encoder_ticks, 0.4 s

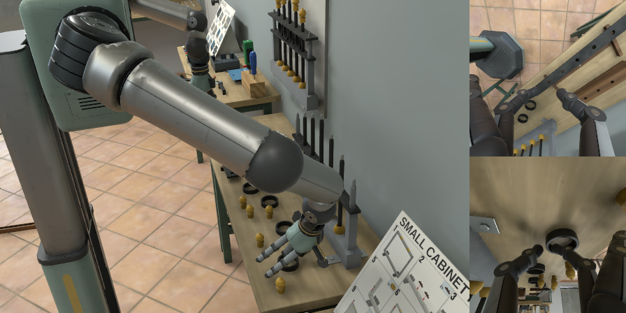R joints 60 34 -105 77 -41 5 -65, 459 -121 806, -11 41 -91, -97 -26 0, 13, tips 0 -17 145, 23 101 131, 0 14 147, -23 103 129. L joints 102 93 -124 121 -70 -12 -19, 320 465 1000, 0 1 -100, 71 71 0, 27, tips 0 24 145, 23 -102 129, 0 -22 147, -23 -102 129. Torso joints 910. Base. Camera 178 -1009 1618, 14 87 -48, 98 -20 -8
2727,2436,850,2925,1577,2110,1304,13,0,-17,145,23,101,131,0,14,147,-23,103,129,3205,3104,632,3423,1246,1907,1833,27,0,24,145,23,-102,129,0,-22,147,-23,-102,129,910,0,0,2048

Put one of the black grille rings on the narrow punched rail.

2721,2431,848,2914,1582,2112,1299,0,0,-9,145,23,103,129,0,6,147,-23,102,129,3205,3104,632,3424,1246,1907,1833,27,0,24,145,23,-103,129,0,-21,147,-23,-102,129,910,0,0,2048
